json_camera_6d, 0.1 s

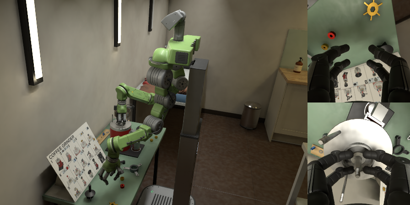R -236 144 1845, -10 92 39, 26 40 -88, 16, tips 19 -17 130, 18 15 130, -18 16 130, -18 -17 131. L -247 420 1431, -21 83 52, -70 24 -67, 38, tips 19 27 146, 18 -27 147, -18 -27 147, -18 26 147. Base. Camera 1811, 7 -92 -40
{"right": {"position": [-0.236, 0.144, 1.845], "rotation": [0.961, -0.013, 0.276, 0.258, 0.403, -0.878], "gripper": 0.016, "thumb": [0.019, -0.017, 0.130], "index": [0.018, 0.015, 0.130], "middle": [-0.018, 0.016, 0.130], "ring": [-0.018, -0.017, 0.131]}, "left": {"position": [-0.247, 0.420, 1.431], "rotation": [0.679, 0.508, -0.529, -0.702, 0.242, -0.670], "gripper": 0.038, "thumb": [0.019, 0.027, 0.146], "index": [0.018, -0.027, 0.147], "middle": [-0.018, -0.027, 0.147], "ring": [-0.018, 0.026, 0.147]}, "base": [0.000, 0.000, 0.000]}

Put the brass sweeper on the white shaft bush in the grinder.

{"right": {"position": [-0.235, 0.128, 1.838], "rotation": [0.961, -0.013, 0.276, 0.258, 0.403, -0.878], "gripper": 0.021, "thumb": [0.019, -0.019, 0.131], "index": [0.018, 0.019, 0.131], "middle": [-0.018, 0.019, 0.130], "ring": [-0.018, -0.019, 0.130]}, "left": {"position": [-0.243, 0.433, 1.427], "rotation": [0.571, 0.540, -0.619, -0.800, 0.192, -0.569], "gripper": 0.038, "thumb": [0.019, 0.027, 0.146], "index": [0.018, -0.027, 0.147], "middle": [-0.018, -0.027, 0.147], "ring": [-0.018, 0.027, 0.147]}, "base": [0.000, 0.000, 0.000]}
